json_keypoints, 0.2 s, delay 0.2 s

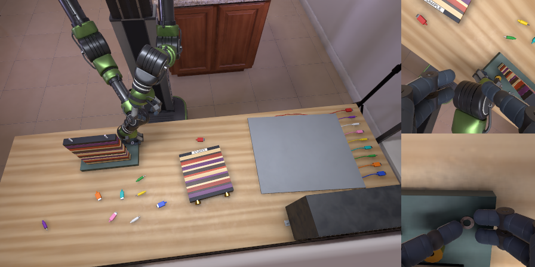R 552 -25 884, 1 -5 -100, -14 99 -5, 12, tips 0 -14 130, 12 14 131, -12 14 131. L 595 126 1208, 0 0 -100, 61 -79 0, 31, tips 0 25 145, 12 -24 147, -12 -23 146. Base. Camera 1074 296 1923, -47 3 -88, 7 100 0
{"right": {"points": [550.9, -18.4, 1004.1, 554.1, -40.4, 885.1, 549.8, -9.1, 883.4], "thumb": [0.0, -14.4, 129.6], "index": [11.5, 14.4, 130.8], "middle": [-11.5, 14.2, 130.8]}, "left": {"points": [595.1, 126.4, 1327.9, 610.8, 106.1, 1208.0, 579.6, 146.6, 1207.9], "thumb": [0.0, 24.8, 145.5], "index": [11.5, -23.5, 146.6], "middle": [-11.5, -23.2, 146.4]}, "base": [0.0, 0.0, 0.000]}

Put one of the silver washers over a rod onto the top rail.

{"right": {"points": [550.2, -18.9, 1002.7, 552.6, -35.4, 883.5, 549.8, -15.4, 882.3], "thumb": [0.0, -7.4, 129.7], "index": [11.5, 6.6, 130.8], "middle": [-11.5, 6.4, 130.8]}, "left": {"points": [595.2, 125.8, 1328.0, 610.9, 105.7, 1208.0, 579.7, 146.0, 1208.0], "thumb": [0.0, 24.7, 145.8], "index": [11.5, -23.8, 146.7], "middle": [-11.5, -23.9, 146.6]}, "base": [0.0, -0.1, 0.000]}
